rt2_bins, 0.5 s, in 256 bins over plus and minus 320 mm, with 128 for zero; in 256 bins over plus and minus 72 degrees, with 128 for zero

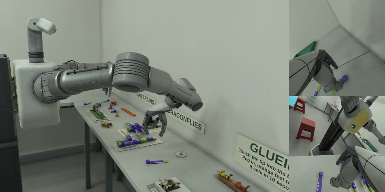R 458 -400 144, 0 1 -100, -68 73 1, 28, tips 14 20 134, 16 81 135, 7 47 80, -11 44 71. L 669 626 65, 0 -1 -100, 9 -100 1, 26, tips 14 -22 134, 17 -80 136, 6 -47 81, -11 -44 71. Base. Camera -76 -1167 545, 51 82 -25, 85 -52 4

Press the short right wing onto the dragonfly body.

0 128 124 124 128 127 124 185 128 128 128 128 128 128 128 128 128 128 128 128 128 128 128 128 128 128 192 128 128 128 128 128 128 128 128 128 128 128 128 128 128 128
